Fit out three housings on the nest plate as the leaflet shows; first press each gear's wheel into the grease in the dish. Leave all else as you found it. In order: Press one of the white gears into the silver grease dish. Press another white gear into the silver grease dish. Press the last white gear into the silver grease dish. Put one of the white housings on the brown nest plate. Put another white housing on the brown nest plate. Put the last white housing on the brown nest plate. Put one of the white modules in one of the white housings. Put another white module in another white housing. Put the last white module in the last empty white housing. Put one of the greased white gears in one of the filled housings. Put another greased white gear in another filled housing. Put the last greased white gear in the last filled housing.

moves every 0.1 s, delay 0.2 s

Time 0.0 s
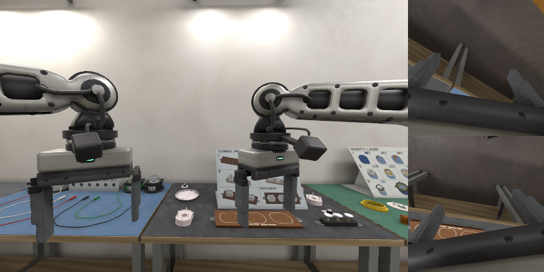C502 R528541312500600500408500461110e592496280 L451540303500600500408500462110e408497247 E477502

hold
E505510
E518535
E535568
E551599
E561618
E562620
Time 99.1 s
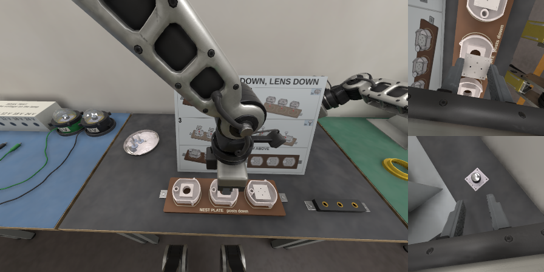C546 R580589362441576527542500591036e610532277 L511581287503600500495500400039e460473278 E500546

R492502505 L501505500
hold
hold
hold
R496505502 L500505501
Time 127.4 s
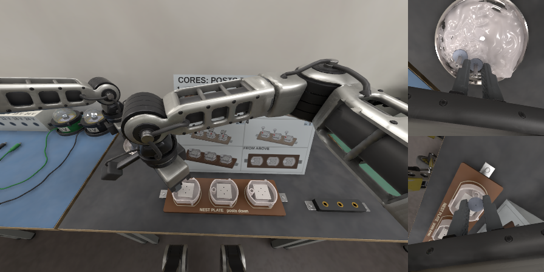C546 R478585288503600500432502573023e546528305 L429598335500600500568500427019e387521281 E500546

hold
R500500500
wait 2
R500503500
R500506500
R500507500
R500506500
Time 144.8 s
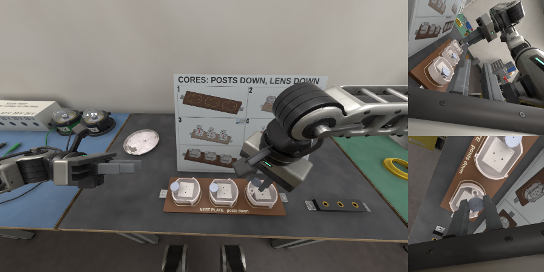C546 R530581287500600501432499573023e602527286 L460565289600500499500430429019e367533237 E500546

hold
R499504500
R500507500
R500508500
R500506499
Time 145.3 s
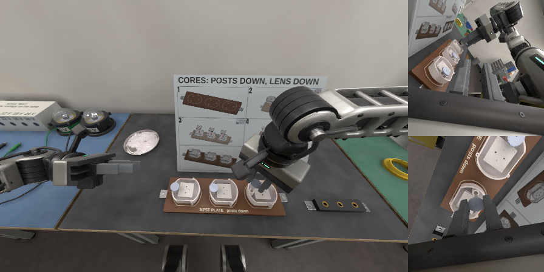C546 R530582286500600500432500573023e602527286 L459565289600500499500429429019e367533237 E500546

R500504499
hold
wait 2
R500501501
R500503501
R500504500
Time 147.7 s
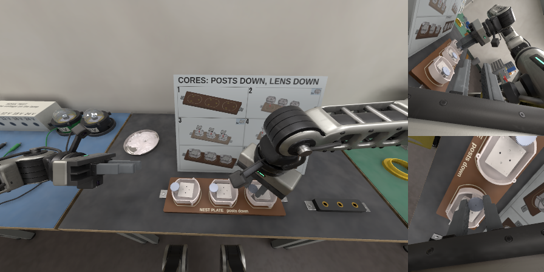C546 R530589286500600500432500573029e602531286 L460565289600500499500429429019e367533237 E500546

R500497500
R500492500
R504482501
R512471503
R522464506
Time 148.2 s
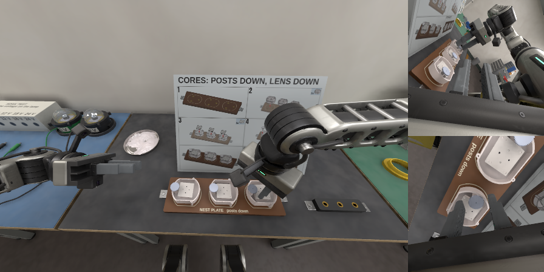C546 R530587286500600500432500573038e602530286 L460565289600500499500429429019e367533237 E500546

R533463508
R534469508
R526479506
R515488504
hold
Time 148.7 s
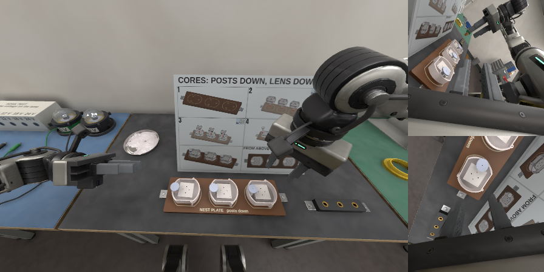C546 R543570290499600501432499573038e613523273 L459565290600500499500429429019e367533237 E500546

hold
hold
R500500500
hold
R500500500
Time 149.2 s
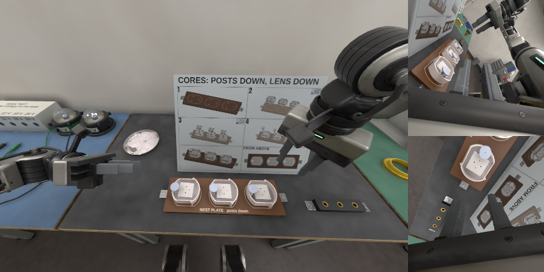C546 R547566291500600500432499573038e615522270 L460565289600500499500429429019e367533237 E500546

hold
hold
hold
hold
hold
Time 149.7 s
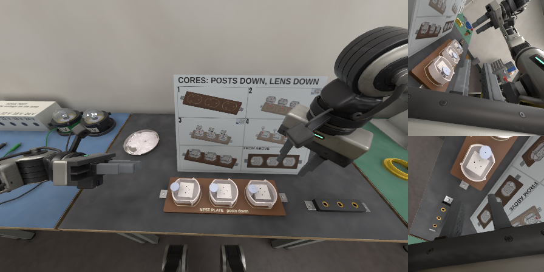C546 R547566291500600500432500573038e615522270 L460565289600500499500429429019e367533237 E500546

hold
hold
hold
hold
hold
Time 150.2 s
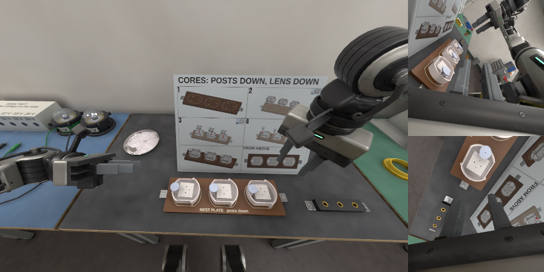C546 R547566291500600500432500573038e615522270 L460565289600500499500429429019e367533237 E500546

done
